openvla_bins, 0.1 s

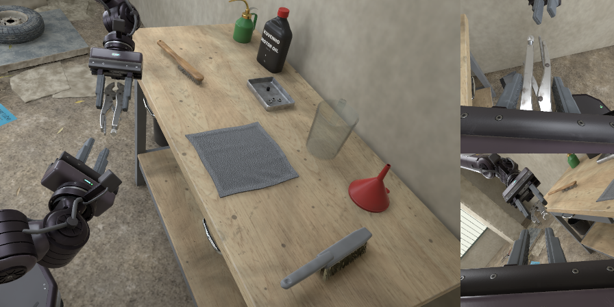R -252 -6 711, -3 -62 79, 67 57 47, 22. L -259 -109 832, -3 97 -23, -98 -7 -17, 44. Camera 1600, 17 -71 -68

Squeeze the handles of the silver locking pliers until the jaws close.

128 128 128 128 128 128 52 125 129 125 127 132 132 88
